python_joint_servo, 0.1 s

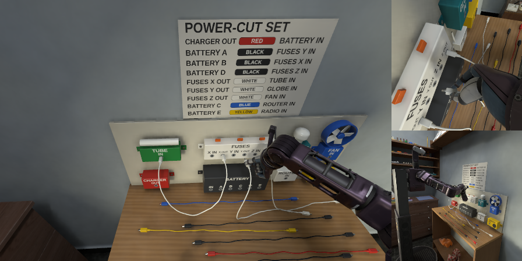R joints 46 59 -50 104 54 -75 154, 543 -266 1027, 58 54 -61, -6 -72 -69, 1, tips 10 29 105, 15 47 107, 5 37 53, -9 35 48, -18 35 43. Torso joints 783. Base. Head -8 38. Camera 137 -15 1518, 78 -11 -61, -14 -99 0
arm.servo_j([0.803, 1.033, -0.872, 1.819, 0.945, -1.313, 2.681])
arm.gripper.move(0.001)
arm.move_thumb(0.010, 0.029, 0.105)
arm.move_index(0.015, 0.047, 0.107)
arm.move_middle(0.005, 0.037, 0.053)
arm.move_ring(-0.009, 0.035, 0.048)
arm.move_little(-0.018, 0.035, 0.043)
torso.move(0.783)
base.move(0.000, 0.000, 0.000)
head.move(-0.136, 0.656)

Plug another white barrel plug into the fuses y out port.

arm.gripper.move(0.000)
arm.move_thumb(0.014, 0.043, 0.100)
arm.move_index(0.015, 0.032, 0.100)
arm.move_middle(0.005, 0.038, 0.053)
arm.move_ring(-0.009, 0.035, 0.047)
